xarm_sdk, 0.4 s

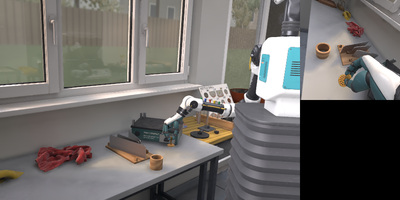R 414 -310 870, -5 16 -99, 100 8 -3, 8, tips 15 34 125, 24 56 125, 7 58 126, -10 41 57, -22 41 52. Base. Camera 464 1091 1394, 5 -97 -22, -100 -6 4
arm.set_servo_cartesian([414.0, -310.3, 869.6, -178.0, -9.5, 94.4])
arm.set_gripper_position(71)
arm.move_thumb(15.3, 34.2, 124.5)
arm.move_index(24.2, 56.2, 125.3)
arm.move_middle(6.8, 58.1, 125.7)
arm.move_ring(-9.5, 41.3, 57.0)
arm.move_little(-21.7, 41.1, 51.8)
base.move(0.0, 0.0, 0.0)

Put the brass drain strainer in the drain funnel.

arm.set_servo_cartesian([422.8, -397.4, 909.3, -175.1, -9.5, 99.3])
arm.set_gripper_position(0)
arm.move_thumb(15.8, 44.4, 121.5)
arm.move_index(23.3, 52.4, 124.0)
arm.move_middle(6.4, 52.5, 123.2)
arm.move_ring(-10.5, 42.2, 56.1)
arm.move_little(-21.6, 41.9, 50.9)
base.move(0.0, 0.1, 0.0)
